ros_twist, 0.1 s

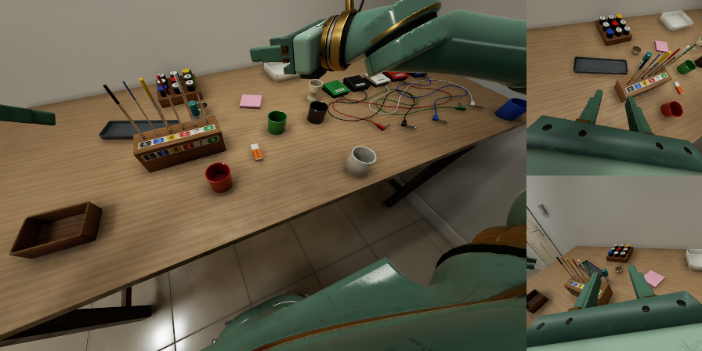R 569 -177 1055, 84 48 -26, 50 -87 0, 50. L 577 233 1013, 58 -39 -71, -55 -83 0, 42. Base. Camera 214 -27 1190, 53 -21 -82, -37 -93 0

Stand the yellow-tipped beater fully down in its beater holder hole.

right_twist: {linear: {x: 0.000, y: 0.000, z: 0.000}, angular: {x: 0.00, y: 0.00, z: 0.00}}
right_gripper: {position: 0.050}
left_twist: {linear: {x: 0.000, y: 0.000, z: 0.000}, angular: {x: 0.00, y: 0.00, z: 0.00}}
left_gripper: {position: 0.042}
cmd_vel: {linear: {x: 0.000, y: 0.000}, angular: {z: 0.00}}
